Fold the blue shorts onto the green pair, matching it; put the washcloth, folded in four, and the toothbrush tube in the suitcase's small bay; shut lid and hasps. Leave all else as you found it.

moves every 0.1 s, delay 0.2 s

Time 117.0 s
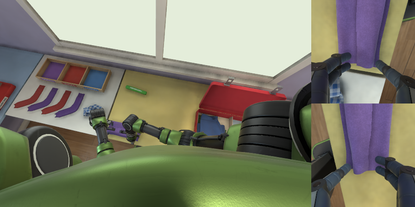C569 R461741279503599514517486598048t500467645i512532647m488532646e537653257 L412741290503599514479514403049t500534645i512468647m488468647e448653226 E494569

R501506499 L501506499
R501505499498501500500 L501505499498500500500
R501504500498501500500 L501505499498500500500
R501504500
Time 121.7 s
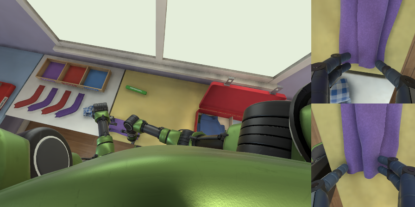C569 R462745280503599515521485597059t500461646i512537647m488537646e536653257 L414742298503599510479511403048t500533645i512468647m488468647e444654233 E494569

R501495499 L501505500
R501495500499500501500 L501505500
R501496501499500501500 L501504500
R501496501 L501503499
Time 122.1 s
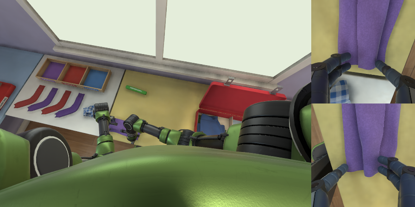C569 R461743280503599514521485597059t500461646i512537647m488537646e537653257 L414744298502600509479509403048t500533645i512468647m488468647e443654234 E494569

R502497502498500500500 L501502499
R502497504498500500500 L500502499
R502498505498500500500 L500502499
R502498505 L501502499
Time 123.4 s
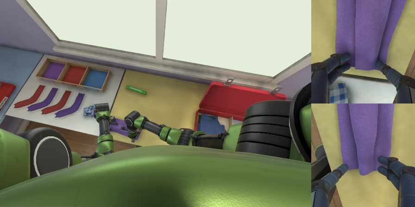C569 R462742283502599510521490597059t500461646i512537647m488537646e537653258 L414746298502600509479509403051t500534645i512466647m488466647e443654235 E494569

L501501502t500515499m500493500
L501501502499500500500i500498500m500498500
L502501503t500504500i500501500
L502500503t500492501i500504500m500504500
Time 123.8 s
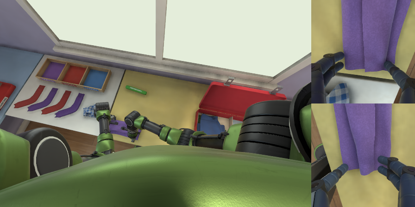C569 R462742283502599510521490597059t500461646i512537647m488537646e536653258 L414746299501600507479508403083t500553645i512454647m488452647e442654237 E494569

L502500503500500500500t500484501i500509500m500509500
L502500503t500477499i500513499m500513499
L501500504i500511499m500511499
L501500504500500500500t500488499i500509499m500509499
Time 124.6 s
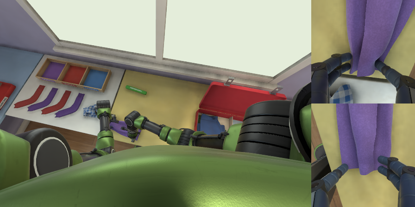C569 R462742283502599510521490597059t500461646i512537647m488537646e537653258 L415746301501600506479506402046t500532644i512469646m488468646e441655240 E494569

hold
Lt500500501i500501500
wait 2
L501499499503500500500t500502500i500498500m500499500
L501498498506500499500t500504500i500494500m500495500
L500498497507500499500t500505500i500492500m500493500
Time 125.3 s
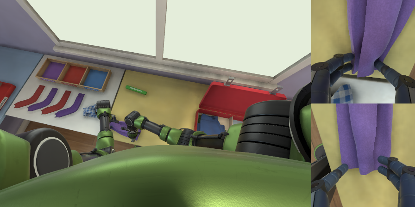C569 R462742283502599510521490597059t500461646i512537647m488537646e537653258 L415746301501600506479506402041t500531645i512473646m488472646e441655240 E494569

L500498497508500498500t500505500
L500498497508500498500t500505501
L500498497508500498500i500498501
L500499497506500499500m500499501
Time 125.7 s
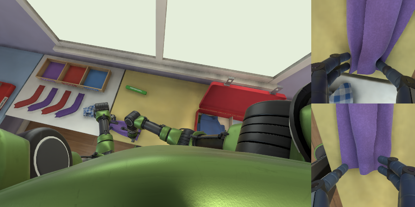C569 R462742283502599510521489597059t500461646i512537647m488537646e537653258 L415745301503599515479515403052t500535645i512466646m488466646e443654236 E494569

L500500496t500503500
L499500494502500500500
L499500493502500500500
L499500492502500500500
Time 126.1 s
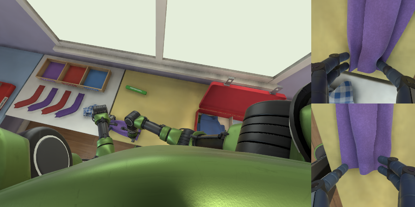C569 R462742283502599510521490597059t500461646i512537647m488537646e537653258 L414745300505598521479521405055t500536645i512464647m488464647e445654232 E494569

L499500491502500500500
L499500491502500500500
L499500491502500500500
L499500492502500500500t500503501
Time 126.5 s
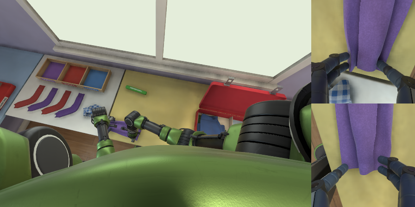C569 R462742283502599510521490597059t500461646i512537647m488537646e537653258 L414745298505597523479523405055t500536645i512464647m488464647e446654229 E494569

L499500493
L500499495501500500500
L500498496
L500496497
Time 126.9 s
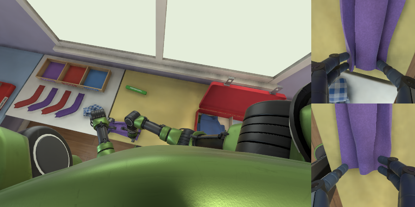C569 R462742283502599510521489597059t500461646i512537647m488537646e537653258 L413744296505597525479525405055t500537646i512464647m488464647e448653226 E494569

L500494497t500502500
L500492497
L500492497t500499500
L501492498499500500500t500498500
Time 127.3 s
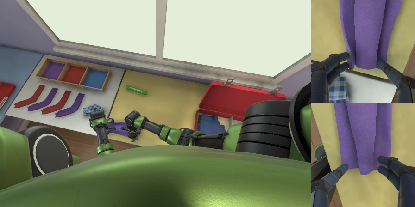C569 R462742283502599510521489597059t500461646i512537647m488537646e537653258 L413743295505597525480526406058t500539646i512464647m488464647e448653225 E494569

L501491499497500500500
L501490499496500501500
L501491499496500501500
L501494499
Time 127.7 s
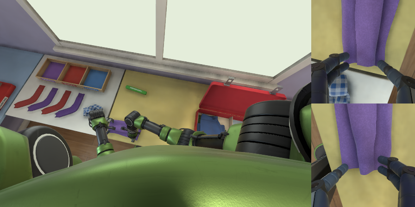C569 R462742283502599510521489597059t500461646i512537647m488537646e537653258 L413740294505597523480524405056t500538646i512464647m488464647e449653224 E494569

hold
hold
hold
Rt500504500i500496500m500496500 Lt500496500i500503500m500504500
R500499500t500505500i500495500m500495500 L501500499499500500500t500495499i500504499m500504499
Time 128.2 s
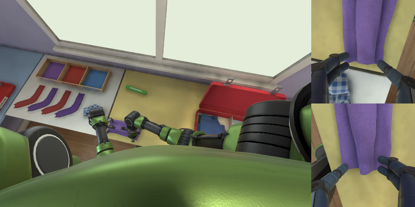C569 R462742283502599510521489597059t500461646i512537647m488537646e537653258 L413738294504598520479521404056t500538646i512464647m488464647e448653225 E494569

R500499501t500505500i500495500 Lt500497500i500503500m500503500
R501499502t500505500i500495500m500495500 L502501499498500501500t500495498i500504499m500504499
R501499502499500500500t500505500i500495500m500495500 L502502500498500501500t500499500i500501500m500501500
R501499502t500506498i500496499 L502502500498500501500
R500500503t500503500i500498500 L501503499497500501500i500499500m500499500
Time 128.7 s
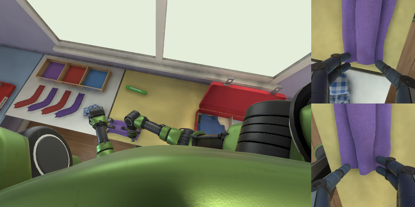C569 R462741283502599510521489597049t500466646i512532647m488532646e536653258 L413738294504598519479519404048t500533646i512468647m488468647e448653225 E494569

R501500503t500505499i500496499m500497499 L501503499497500501500t500501500
R501500503t500499500i500500501m500499500 L502504500496500501500
R501500502499500500500t500499500 L502505500496500501500
L502505500496500500500
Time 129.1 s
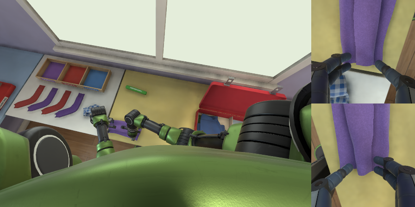C569 R462741284502600509521490597040t500472645i512528646m488528646e536653259 L414740294503599516479516403047t500533646i512468646m488468646e447654227 E494569

R501501500 L501505499497500500500
R501503499 L501506499497500500500
R501505499499500500500 L501506499498500501500
R500506499 L500506500498500501500
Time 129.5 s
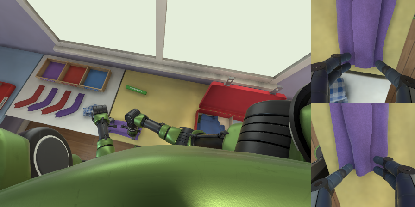C569 R462742285502600508521491597041t500471645i512529647m488528646e535653259 L414742294503599511479511403048t500533645i512468646m488468646e445654230 E494569

R500505499 L500505500498500501500
R500505499 L500504500
R501504499500500501500 L501503499
R501503499 L501503499499500500500
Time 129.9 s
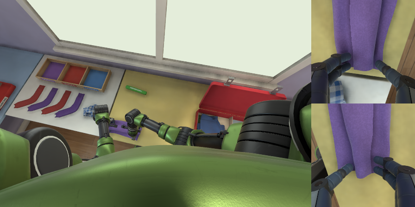C569 R462744285502600507521492597041t500471645i512529647m488528646e534652260 L414744294502600508479508403048t500533645i512468646m488468646e444654232 E494569

R501503499
L501501499
hold
hold
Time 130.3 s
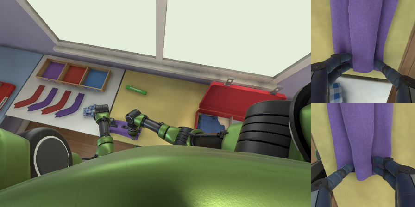C569 R462745285501600507521493597041t500471645i512529647m488528646e534652260 L414745294502600507479507402048t500533645i512468646m488468646e444654233 E494569

hold
R501499498t500504500i500494499m500495500 L500499498t500495500i500505500m500505500
R500499497 L500499497
R500499496t500504500 L500499496t500495500
R500499495t500504500i500495500m500495500 L500499496t500495500i500504500m500504500
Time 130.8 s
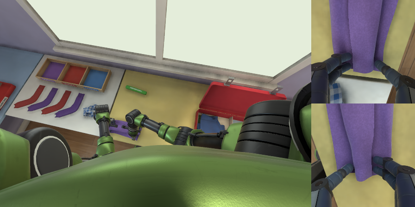C569 R462745285501600507521493597039t500471645i512528647m488527646e534652260 L414746294502600506479507402047t500532645i512469646m488469646e444654233 E494569

R500499495t500504500i500496500m500495500 L500499495t500495500i500504500m500504500
R500499496t500504500i500496500 L500499495t500495500i500504500m500504500
R500500496t500504500i500495500m500495500 L500499495t500495500i500504500m500504500
R500500496t500504500m500495500 L500499496t500495500i500504500m500504500
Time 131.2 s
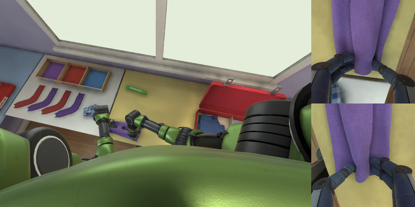C569 R462745284501600507521493597028t500477645i512522646m488521646e534652260 L414745293502600507479507402035t500526645i512474646m488474646e444654232 E494569

R500500496t500504500i500496500m500495500 L500499496t500495500i500504500m500504500
R500499496t500504500i500495500m500495500 L500499496t500495500i500504500m500504500
R500499496t500504500m500495500 L500499496t500495500i500504500m500504500
R500499496t500504500i500495500m500495500 L500499496t500495500i500504500m500504500
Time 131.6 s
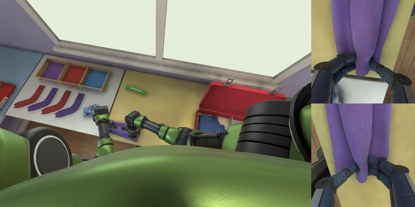C569 R461745282501600507521493597017t500482645i512517646m488516647e534653260 L413745291502600506479507402024t500519645i512479646m488479646e445654231 E494569

Rt500504500i500495500m500495500 L500499496t500495500i500505500m500504500
Rt500504500i500495500m500495500 L500499496t500495500i500505500m500505500
R501500498t500504500i500495500m500494500 Lt500495500i500505500m500505500
Rt500504500i500495500m500494500 L500500498t500494500i500505500m500505500
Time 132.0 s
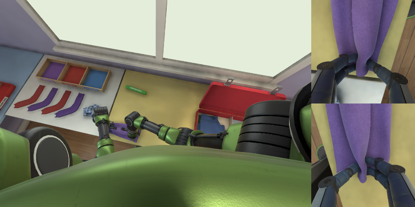C569 R461745282501600507521493597009t500486645i512512647m488511647e534653259 L413745290502600506479507402016t500515646i512482647m488482646e445654230 E494569

R501500499t500505500i500495500m500494499 Lt500493499i500506500m500505500
Rt500505500i500494500m500493499 Lt500497499i500506500m500506500
Rt500501499i500493499m500493499 L501499499i500507499m500507499
Rt500503499i500495499m500495499 Li500508499m500508499
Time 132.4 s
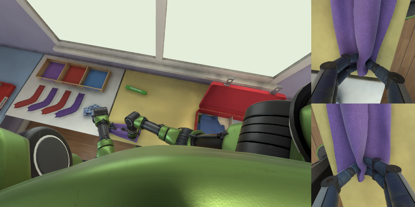C569 R461745281501600507521493597002t500488646i512508647m488507648e534653259 L413745290502600506479507402011t500512647i512485648m488485647e445654230 E494569

Rt500513494i500491495m500490495 Li500508499m500508499
Rt500522490i500485492m500485492 Li500508499m500508499
Rt500527485i500481489m500480488 Li500503498m500508499
Rt500526486m500480489 Lt500486495i500510496m500509496
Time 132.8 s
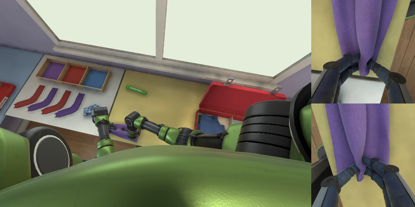C569 R461745281501600507521493597000t500488646i512505647m488505648e534653259 L413745290502600507479507402009t500515647i512489648m488489648e445654230 E494569

Lt500477489i500517492m500515492
Lt500471484i500522489m500520489
Lt500472485i500521490
hold
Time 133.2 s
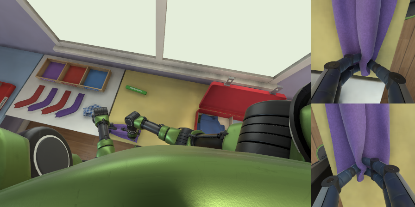C569 R461745281501600507521493597000t500490646i512505647m488505647e534653259 L413745290502600506479507402005t500514647i512491647m488492647e445654230 E494569

R501499499
R501497499501500500500 L500497499501500500500
R501495499502500499500 L500495499502500500500
R501493500503500499500 L501493499503500500500
R501491500504500499500 L501492500504500499500
R501490501505500499500 L501490501505500499500
